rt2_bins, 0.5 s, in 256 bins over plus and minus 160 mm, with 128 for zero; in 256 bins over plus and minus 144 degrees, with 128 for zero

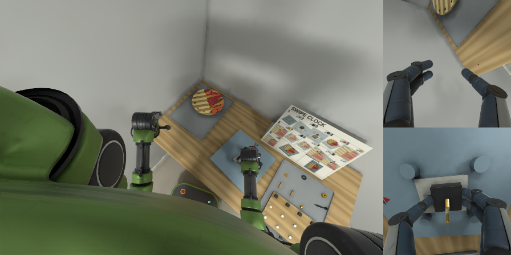R 436 -205 892, 1 1 -100, -89 46 0, 50, tips 0 -34 145, 12 34 146, -12 33 146. L 404 330 1113, 70 24 -67, -64 -21 -74, 55, tips 0 37 145, 12 -35 147, -12 -35 147. Base. Camera 91 22 1809, 43 16 -89, 34 -94 0

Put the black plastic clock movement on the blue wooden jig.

0 130 130 128 128 128 128 183 128 128 128 128 128 128 128 128 128 128 128 128 128 128 128 142 128 128 128 128 128 128 128 128 128 128 128 128
